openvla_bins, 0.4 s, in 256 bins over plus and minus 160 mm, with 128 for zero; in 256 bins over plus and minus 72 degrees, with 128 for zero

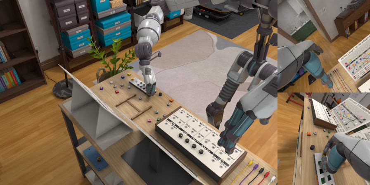R 67 -3 1388, 0 75 66, 15 65 -74, 6, tips 24 39 133, 27 77 136, 9 54 91. L 267 95 575, 1 75 66, 86 -35 38, 119, tips 22 14 152, 30 -130 154, 6 -130 154. Base. Camera 936, -1 -75 -66

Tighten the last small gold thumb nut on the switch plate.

129 129 127 127 78 84 13 128 128 128 128 128 128 128 128 128 128 128 128 128 128 128 255 128 128 128 128 128 128 128 128 128 128 128 128
